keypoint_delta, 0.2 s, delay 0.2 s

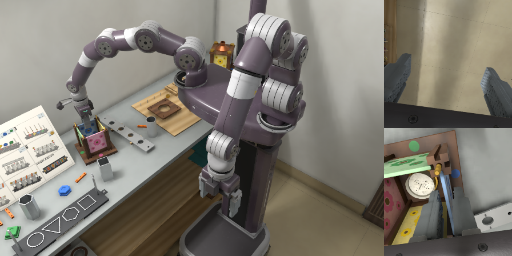R -500 982 1184, -1 100 0, -56 -1 83, 18. L 69 776 585, 0 100 0, 75 0 -66, 94. Base. Camera 1108, -1 65 76, 100 1 0

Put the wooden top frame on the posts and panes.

R499499500517500476486499522 L500500500 B500500500
